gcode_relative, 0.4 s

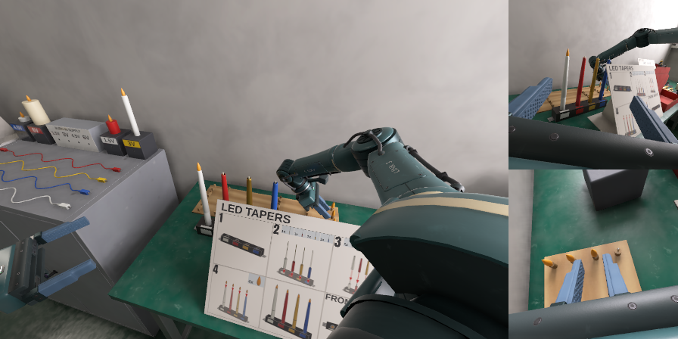R 345 -583 75, -57 -41 -71, -59 81 0, 28. L 512 41 260, -5 -100 7, -100 5 -5, 110. Base. Head -39 34. Camera 98 -56 613, 64 -52 -56, -63 -78 0

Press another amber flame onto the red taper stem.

T1 G91 G1 X-17.6 Y-12.9 Z-21.2
